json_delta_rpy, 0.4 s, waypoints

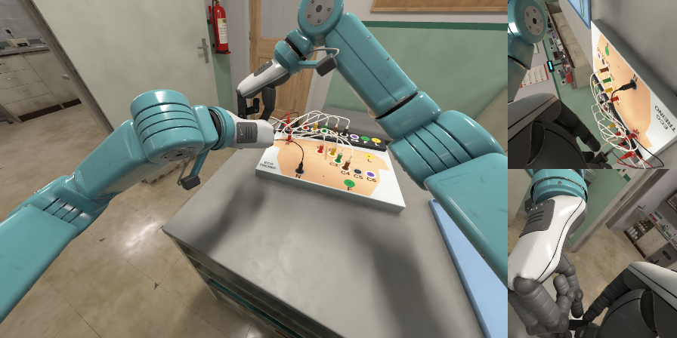R 564 0 192, 0 3 -100, 1 100 3, 0, tips 15 36 124, 16 58 125, 7 45 63. L 548 0 176, 87 1 -50, -1 100 0, 9, tips 15 -30 124, 15 -64 125, 7 -44 66. Base. Head 0 43. Camera 201 0 391, 73 0 -68, 0 -100 0

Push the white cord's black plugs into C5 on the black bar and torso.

{"right": {"position": {"x": 0.0, "y": 0.1, "z": 0.0}, "thumb": {"thumb_x": 1.2, "thumb_y": 13.2, "thumb_z": -4.4}, "index": {"index_x": 2.8, "index_y": -14.3, "index_z": -5.5}, "middle": {"middle_x": -0.1, "middle_y": -0.5, "middle_z": 0.2}}, "left": {"position": {"x": -11.3, "y": 0.1, "z": 6.4}, "thumb": {"thumb_x": -0.6, "thumb_y": -0.2, "thumb_z": 0.0}, "index": {"index_x": -0.3, "index_y": -1.0, "index_z": -0.1}, "middle": {"middle_x": -0.5, "middle_y": 0.3, "middle_z": 5.8}}, "base": {"forward": -0.1, "left": 0.0, "turn_left": 0.0}, "head": {"pan": 0.1, "tilt": -0.1}}
